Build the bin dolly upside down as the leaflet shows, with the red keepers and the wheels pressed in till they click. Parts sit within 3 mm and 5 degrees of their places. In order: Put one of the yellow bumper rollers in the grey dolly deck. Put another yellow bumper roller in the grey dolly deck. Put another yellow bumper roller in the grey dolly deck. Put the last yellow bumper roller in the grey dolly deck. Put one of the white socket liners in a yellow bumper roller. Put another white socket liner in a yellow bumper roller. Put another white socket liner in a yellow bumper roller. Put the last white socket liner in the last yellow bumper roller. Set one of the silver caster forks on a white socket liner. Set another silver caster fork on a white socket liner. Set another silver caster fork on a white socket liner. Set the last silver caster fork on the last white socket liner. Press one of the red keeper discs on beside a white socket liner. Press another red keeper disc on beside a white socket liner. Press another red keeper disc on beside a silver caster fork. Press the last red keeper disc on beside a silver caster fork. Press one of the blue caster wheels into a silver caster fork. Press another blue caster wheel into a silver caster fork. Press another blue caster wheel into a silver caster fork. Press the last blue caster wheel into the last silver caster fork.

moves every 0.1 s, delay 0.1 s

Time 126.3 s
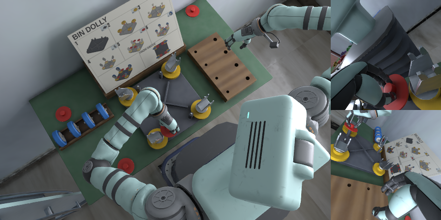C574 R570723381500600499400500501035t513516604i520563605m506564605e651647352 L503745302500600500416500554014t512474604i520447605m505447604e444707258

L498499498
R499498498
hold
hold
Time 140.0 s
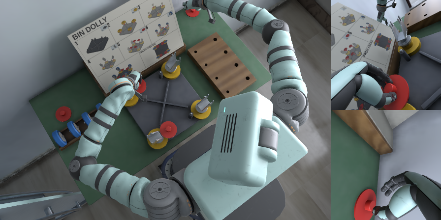C574 R531757453508588546401500517032t513517604i520562605m505562605e598695379 L470746349503600498483499401014t513475604i520448605m505448604e433710260

L500502499
hold
hold
hold
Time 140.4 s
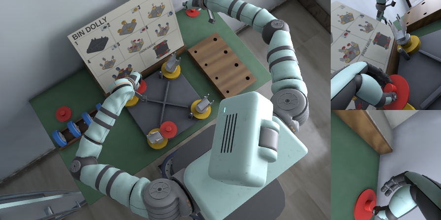C574 R531757453508588546401500517032t513517604i520562605m505562605e598695379 L470748349503600498483499401014t513475604i520448605m505448604e433711260

L501504499498500500500
L501509499496501500500
L500509499
L500511499499500500500
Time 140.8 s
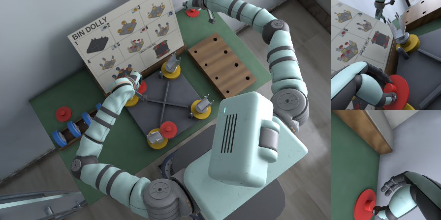C574 R531757453508588546401500517032t513517604i520562605m505562605e598695379 L470749349503600496482496402014t513475604i520448605m505448604e433711261

L500512499t502483494i499507498
L500513498
hold
L500512498
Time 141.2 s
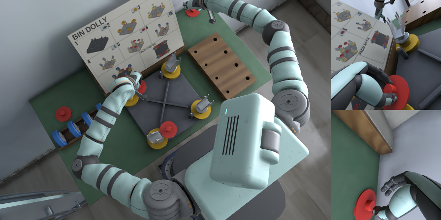C574 R531757452508588546401500517032t513517604i520562605m505562605e598695379 L470749349503600496483497402014t512476604i519449604m505449604e434711262

L500508498
L500503498
L500499498
L500497498
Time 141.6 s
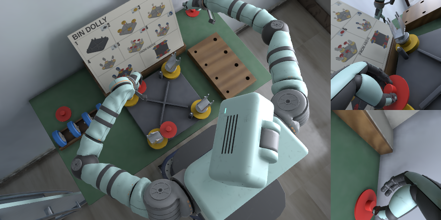C574 R531757453508588546401500517032t513517604i520562605m505562605e598695379 L470749349503600495482496402015t512477604i519449604m505449604e433711262

L500497498
hold
hold
hold
R502504501 Lt501488497i499506498m500505498
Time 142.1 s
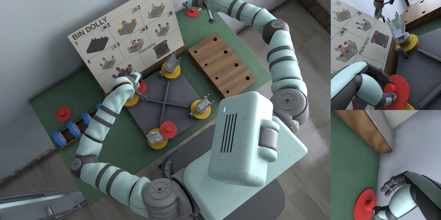C574 R531757453508588546401500517032t513517604i520562605m505562605e598695379 L470749349503600495482495402014t513476604i520448605m505448604e433710262

R502509505 L500496499t500496499i500502499m500502499
R502513507 L500491499t500501500i500499500m500499500
R502515507500500500500t500503500i500498500m500498500 L500483499t500501500i500499500m500499500
R502512505t500508500i500492500m500492500 L499470498t500502500i500498500m500498500
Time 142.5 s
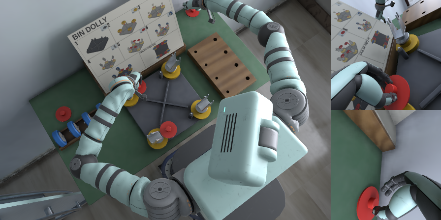C574 R532761456508589546401500517032t513517604i520562605m505562605e595699378 L470748349503600495482495402016t513477604i520447605m505448604e433710262

R502507502t500502500i500499500m500499500 L495461497500499500500t500505500i500494500m500494500
R501503500t500508498i500497499m500497499 L483460493500497500500t500506500i500492500m500492500
Rt500503500i500497500m500497500 L470465489500496500500m500493501
Rt500500501 L458478486501495500500
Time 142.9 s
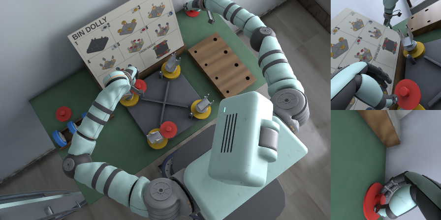C574 R532765458507589546401500517023t513522604i520557605m506558605e590703377 L466733348503600495485496401025t512480604i520442605m505443604e429700261

Rt500497501m500496501 L450489485501494501500
Rt500499500i501498500m500498500 L448496484500493501500m501499500
R501499498t501509498i500497499m500497499 L448498483500493501500e495499474
R502494497t501517495i500494498m500494497 L448500483501493501500
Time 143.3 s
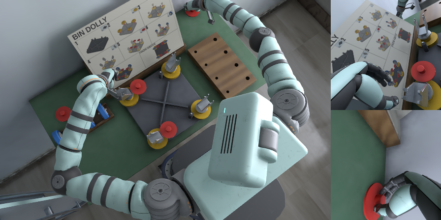C574 R532765458508588546401500517020t513521605i519554605m505554605e589703377 L446727341503600496493497400031t512483604i520439605m505439605e425695249

R503488495t502520494i499492498m499492497 L449502483501493501500
R503483494t501512497i499495499m499495498 L451509483501493501500
R502480492t500510497e512483504 L453519484500493501500
R501470483m500494497 L456527485500494501500
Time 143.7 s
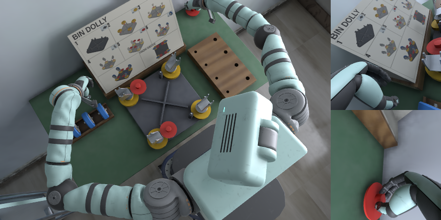C574 R533761456508588546401500517015t513526604i520553605m505553605e596698379 L420730333503600498505498400032t512483604i520439605m506438605e424696237

R502463471t500512496i499493498m500493497 L459532486501494502500
R504461462t501514496 L461534486501494502500
R503461457t501516495i499492498m500492497 L462535486500495501500
R500462456 L462535487500495501500
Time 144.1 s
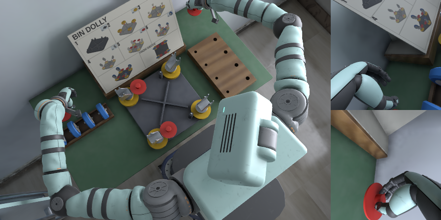C574 R533748446508588546401500517015t513526604i519553605m505553605e607685379 L403743328502600499513499401032t512483604i520439605m506438605e425701234

R498463457t501517494i499491497m500491496 L463534488501495502500
R495463457 L472527491501496502500
R493465456 L482518494500497501500
R491471453 L491508497
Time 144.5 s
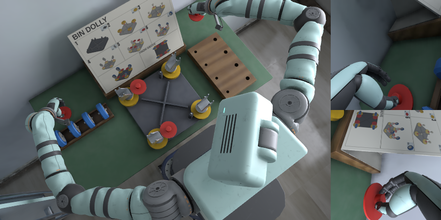C574 R533732427508588546401500517014t513526604i520552605m505553605e618673376 L388757323501600500520500402032t512483604i520439605m506438605e427707236

R487478451 L499501499500499501500
R483487450e490491502
R479494449
R474497450
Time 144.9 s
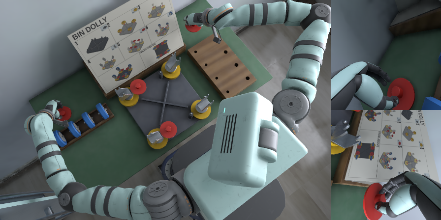C574 R527723406508588546401500517014t513526604i520552605m505553605e619668375 L385760322500600500522500402032t512483604i520439605m506438605e428708237

R471499453
R468499455
R466498457
R464500459
